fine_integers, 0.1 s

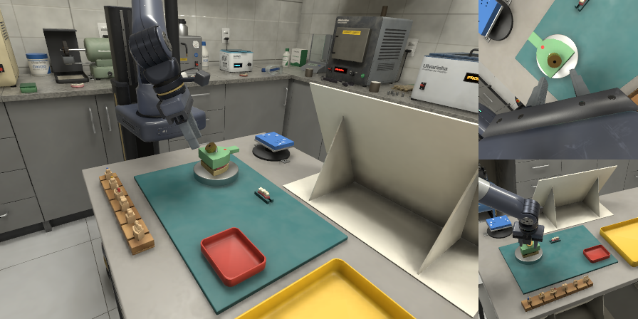R 533 -123 117, 17 34 -92, 78 -62 -9, 46. Camera 1068 -458 375, -66 60 -45, 65 75 5
53254,-12286,11691,-25891,-12274,-4447,4572

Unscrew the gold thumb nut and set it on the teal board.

54342,-11063,11745,-23874,-14080,-6527,4572
